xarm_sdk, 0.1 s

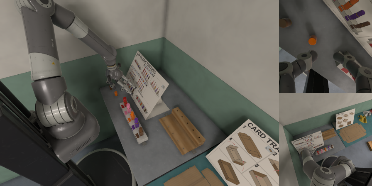R 457 188 102, 2 -6 -100, 38 -92 7, 33, tips 0 -30 176, 30 125 157, 0 27 178, -30 124 157. Base. Camera 47 -483 831, 47 51 -72, 71 -70 -3
arm.set_servo_cartesian([456.6, 187.8, 101.9, 176.2, 0.1, 22.3])
arm.set_gripper_position(187)
arm.move_thumb(0.0, -29.5, 176.0)
arm.move_index(30.3, 124.8, 156.7)
arm.move_middle(0.0, 27.2, 177.7)
arm.move_ring(-30.3, 124.4, 157.2)
base.move(0.0, 0.0, 0.0)

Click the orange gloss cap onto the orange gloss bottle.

arm.set_servo_cartesian([453.8, 217.1, 78.8, 176.5, -0.4, 22.4])
arm.set_gripper_position(184)
arm.move_thumb(0.0, -29.6, 176.1)
arm.move_index(30.3, 124.9, 156.6)
arm.move_middle(0.0, 26.8, 177.6)
arm.move_ring(-30.3, 123.6, 157.5)
